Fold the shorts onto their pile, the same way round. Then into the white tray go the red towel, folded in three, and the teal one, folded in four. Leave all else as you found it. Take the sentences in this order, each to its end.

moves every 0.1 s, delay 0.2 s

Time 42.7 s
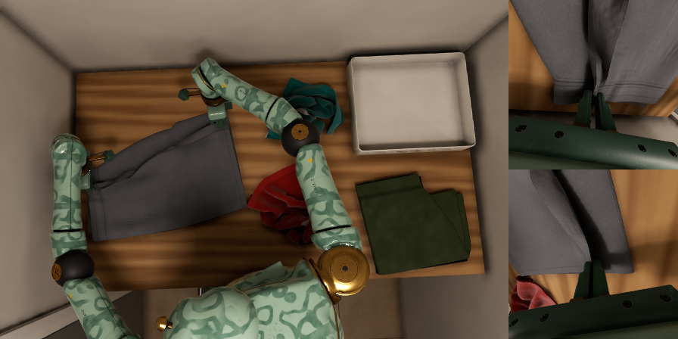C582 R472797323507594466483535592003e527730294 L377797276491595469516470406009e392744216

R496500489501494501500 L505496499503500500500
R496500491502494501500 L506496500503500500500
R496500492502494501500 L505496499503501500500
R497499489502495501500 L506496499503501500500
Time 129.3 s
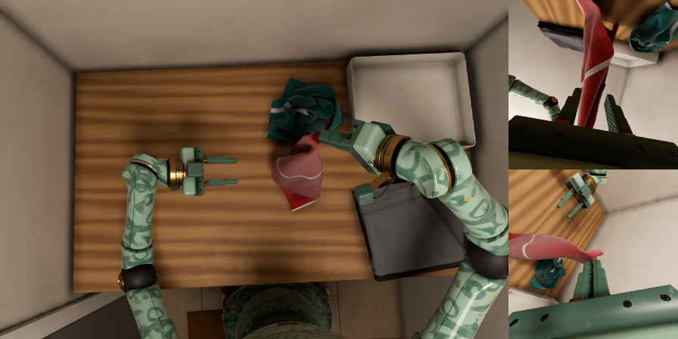C582 R529679289435566537442425531004e610688229 L488740280596528505495500600039e424759209

R497470494505503509500 L499470497500500497500
R499470495505503509500 L500469498500500497500
R498470494506504509500 L499470497501500496500
R498470496506504508500 L499471498501500496500
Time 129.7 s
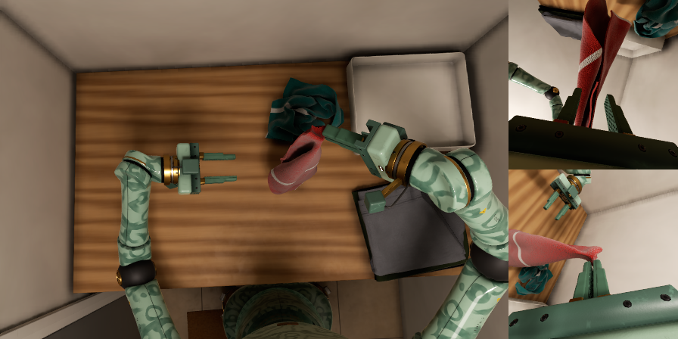C582 R529667288429554545454416529004e611686228 L488727280597523505495500600039e424754212

R498472495505503508500 L498472497500500497500
R498476495504503507500 L498476498500499497500
R499482495503502505500 L498482498
R498487496503501504500e487505508 L499487498501500498500
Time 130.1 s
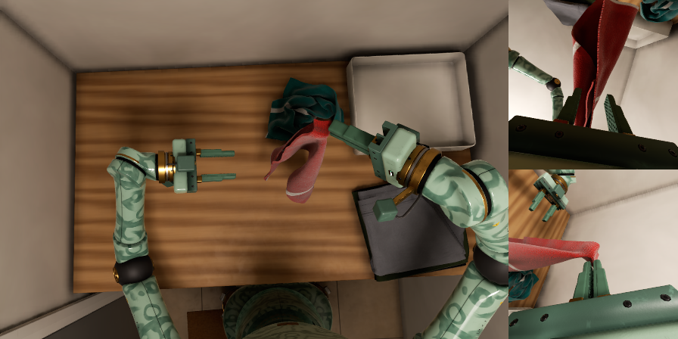C582 R529655288426542553466409524004e611683227 L488715280598519505495500600039e424748215

R498495497 L499493498
hold
R499500498
hold
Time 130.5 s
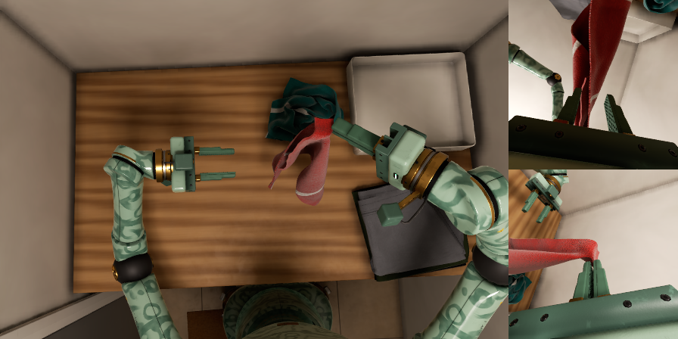C582 R529650287425537555470407522004e610683227 L488710280598517505495500600039e424746217

hold
hold
hold
hold
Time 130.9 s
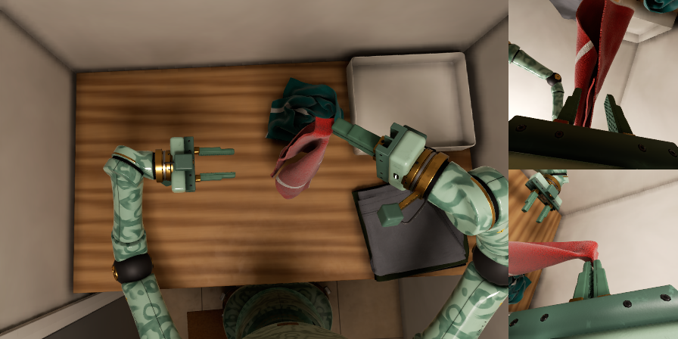C582 R529650287425537555470407522004e610683227 L488710280598517505495500600039e424746217

hold
hold
hold
hold
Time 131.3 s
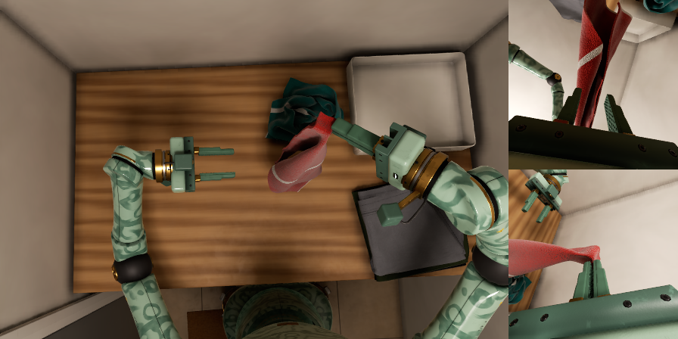C582 R529650287425537555470407522004e610683227 L488710280598517505495500600039e424746217

hold
hold
hold
hold
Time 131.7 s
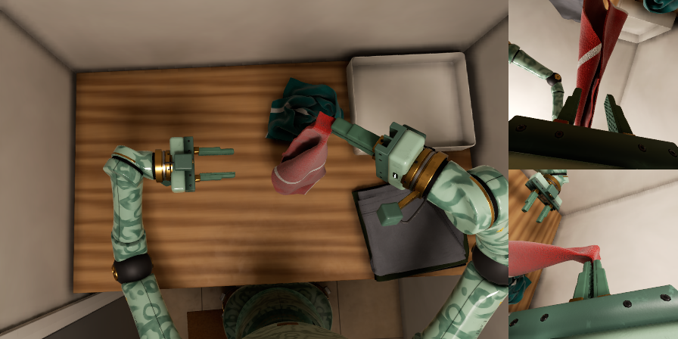C582 R529650287425537555470407522004e610683227 L488710280598517505495500600039e424746217

hold
hold
hold
hold
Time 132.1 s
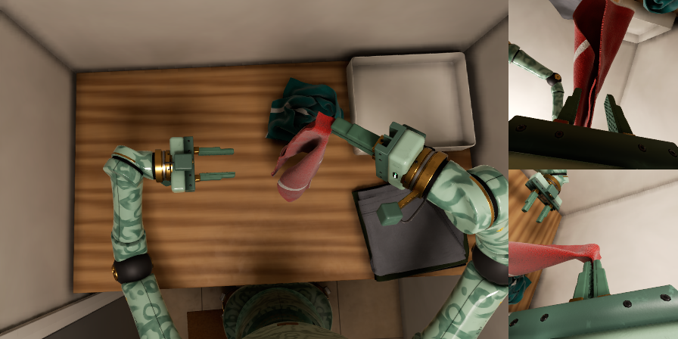C582 R529650287425537555470407522004e610683227 L488710280598517505495500600039e424746217

hold
hold
hold
hold
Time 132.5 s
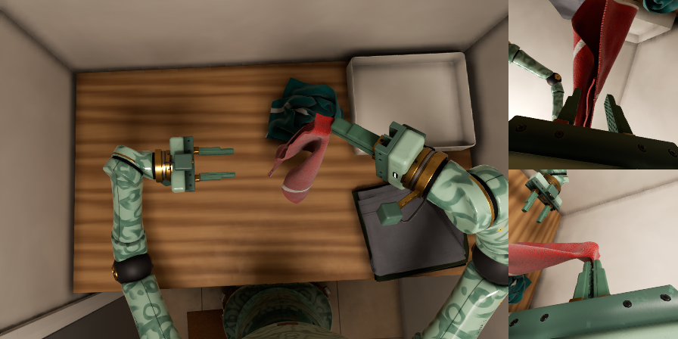C582 R529650287425537555470407522004e610683227 L488710280598517505495500600039e424746217

hold
hold
hold
hold
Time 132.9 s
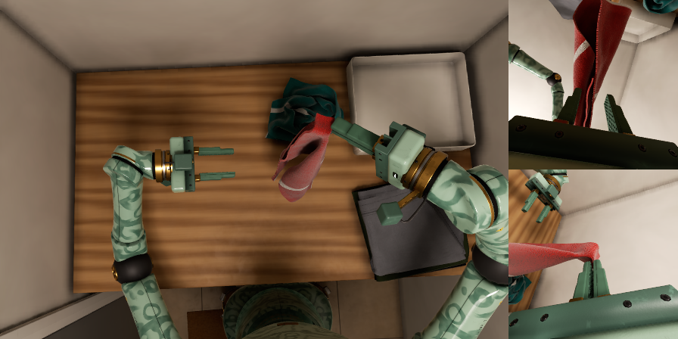C582 R529650287425537555470407522004e610683227 L488710280598517505495500600039e424746217

hold
hold
hold
hold
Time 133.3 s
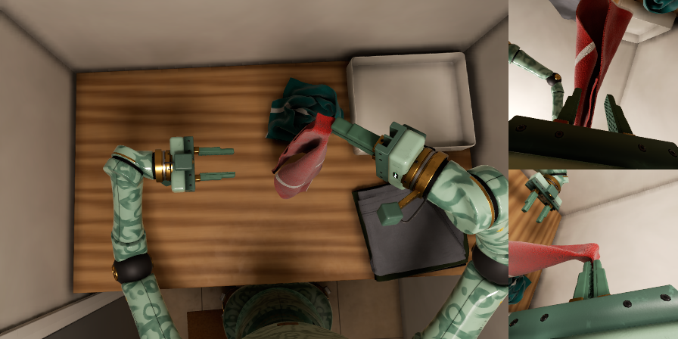C582 R529650287425537555470407522004e610683227 L488710280598517505495500600039e424746217

hold
hold
hold
hold
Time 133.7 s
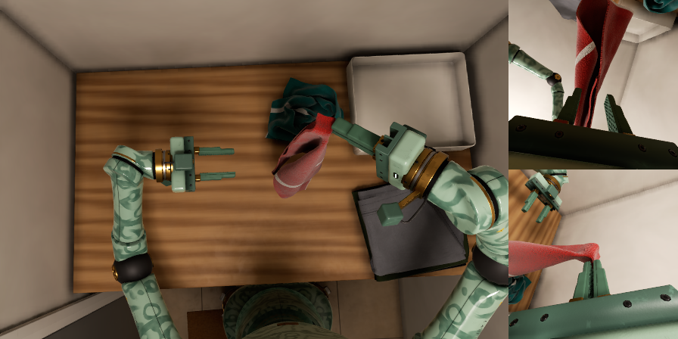C582 R529650287425537555470407522004e610683227 L488710280598517505495500600039e424746217

hold
hold
hold
hold
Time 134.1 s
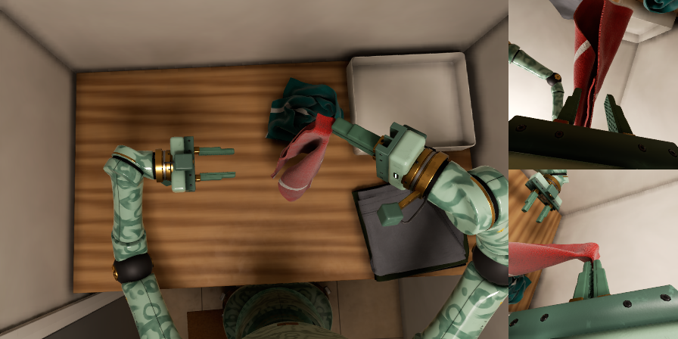C582 R529650287425537555470407522004e610683227 L488710280598517505495500600039e424746217

hold
hold
hold
hold
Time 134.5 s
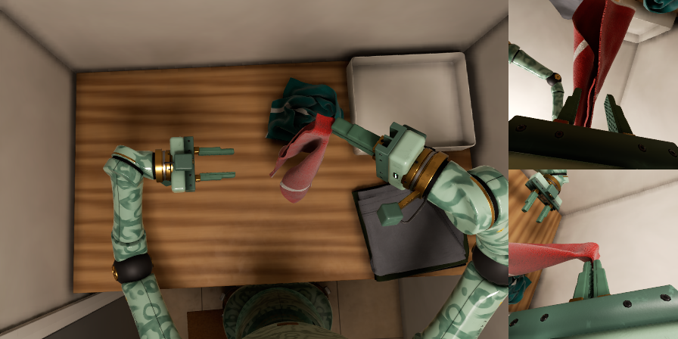C582 R529650287425537555470407522004e610683227 L488710280598517505495500600039e424746217

hold
hold
hold
hold
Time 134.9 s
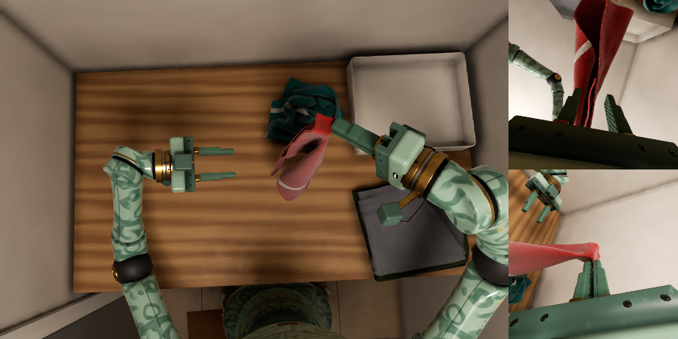C582 R529650287425537555470407522004e610683227 L488710280598517505495500600039e424746217

hold
hold
hold
hold
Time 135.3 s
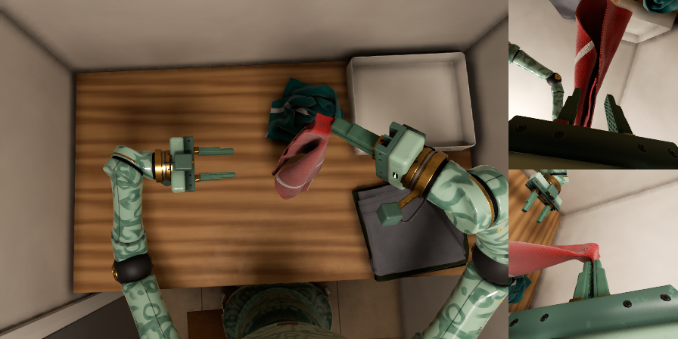C582 R529650287425537555470407522004e610683227 L488710280598517505495500600039e424746217

hold
hold
hold
hold
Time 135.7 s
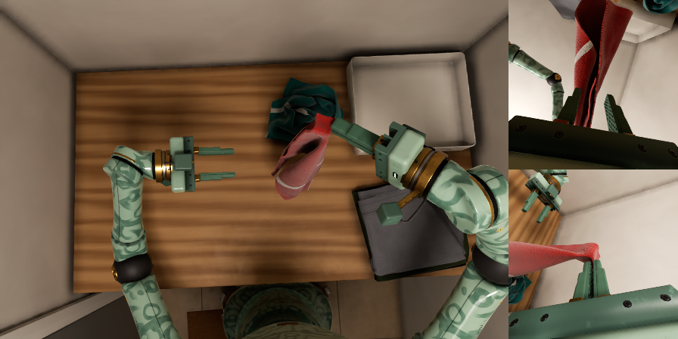C582 R529650287425537555470407522004e610683227 L488710280598517505495500600039e424746217

hold
hold
hold
hold
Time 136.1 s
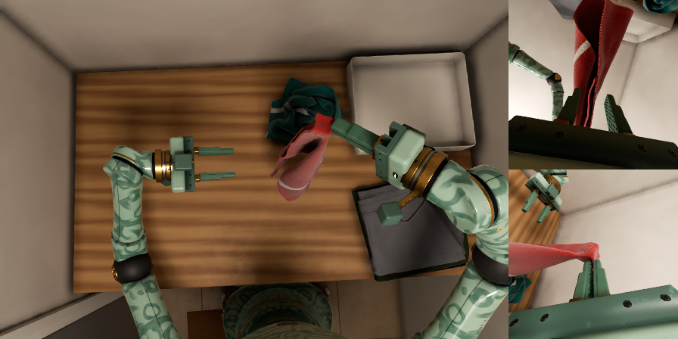C582 R529650287425537555470407522004e610683227 L488710280598517505495500600039e424746217

hold
hold
hold
hold
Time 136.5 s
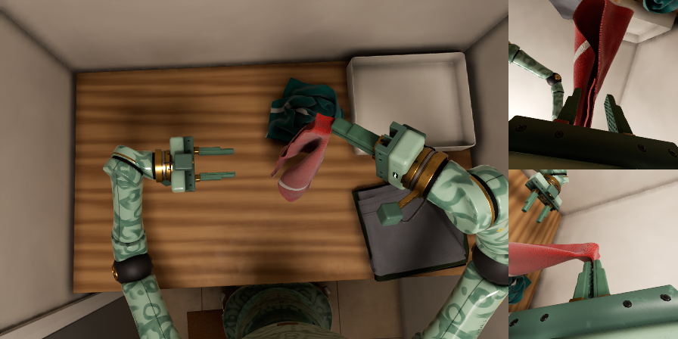C582 R529650287425537555470407522004e610683227 L488710280598517505495500600039e424746217

hold
hold
hold
hold
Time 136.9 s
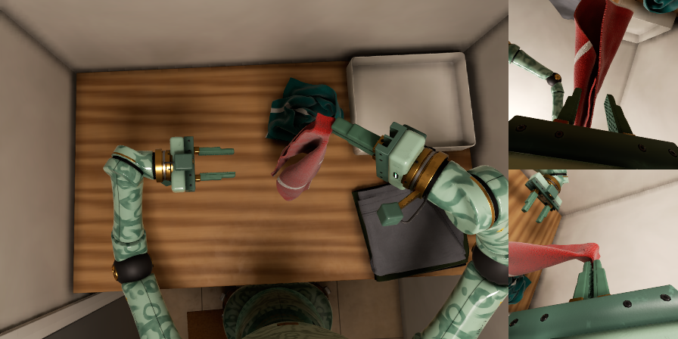C582 R529650287425537555470407522004e610683227 L488710280598517505495500600039e424746217

hold
hold
hold
hold
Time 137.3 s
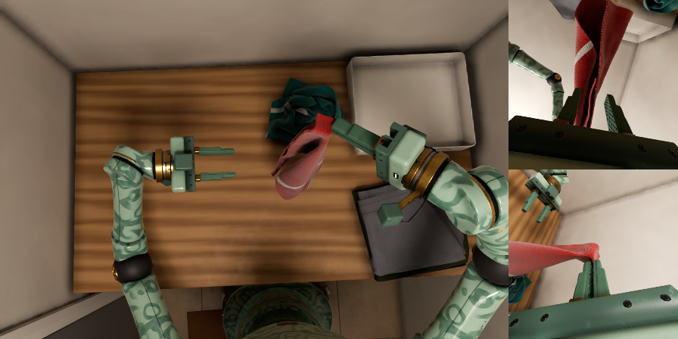C582 R529650287425537555470407522004e610683227 L488710280598517505495500600039e424746217

hold
hold
hold
hold
